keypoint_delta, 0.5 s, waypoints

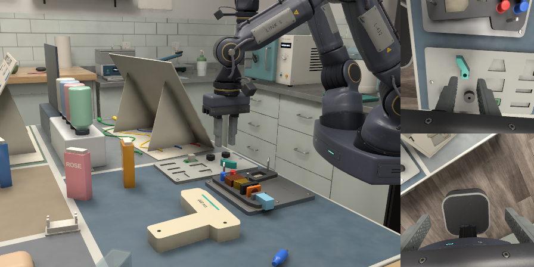R 141 94 1221, 0 100 0, -5 0 100, 110. L 68 269 936, 0 100 0, -89 0 -45, 28. Base. Camera 1195, 0 26 97, 100 -2 0

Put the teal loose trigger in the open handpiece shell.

R500500500 L500532507504500502496500500 B500500500
